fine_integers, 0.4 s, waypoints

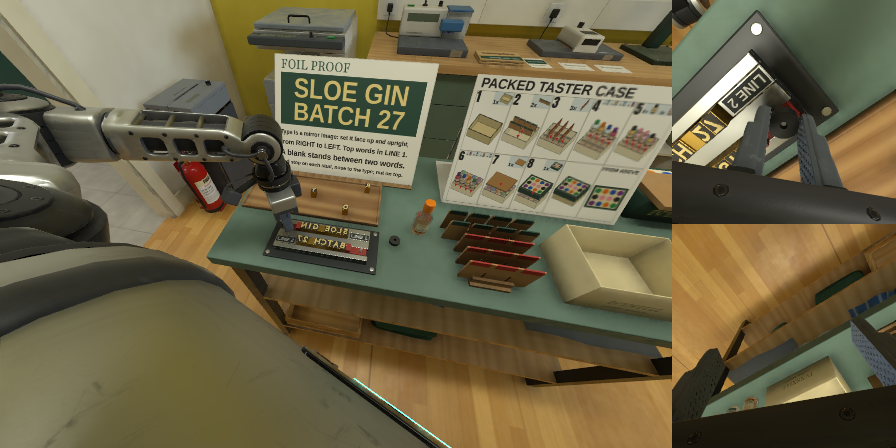R 285 -339 256, 0 0 -100, 0 100 0, 110. L 323 311 43, 0 -1 -100, 55 83 0, 24. Base. Head 31 52. Camera 104 39 453, 53 32 -79, 52 -85 0
28540,-33936,25598,-6,31411,-2,11000,32317,31089,4347,9042,30077,-80,2405,0,0,0,5497,9071

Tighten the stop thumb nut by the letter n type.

28592,-33896,25590,-5,31416,-3,11000,32317,31087,4247,8910,30114,-77,3905,0,-2,-2,5486,9069
